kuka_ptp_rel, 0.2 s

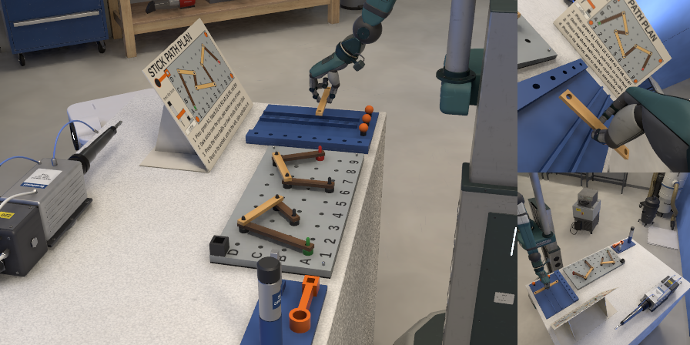R joints -81 37 120 -14 -11, 132 517 981, 12 0 -99, 0 100 0, 5, tips 15 32 124, 16 60 125, 7 44 64. Torso joints 769. Base. Camera -1668 191 1774, 84 24 -49, 26 -97 -4

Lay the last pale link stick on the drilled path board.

PTP_REL {A1 -0.02, A2 -1.79, A3 0.35, A4 1.44, A5 0.02}
GRIP(0.0)
SET_middle({middle_x 0.1, middle_y 0.6, middle_z -1.0})
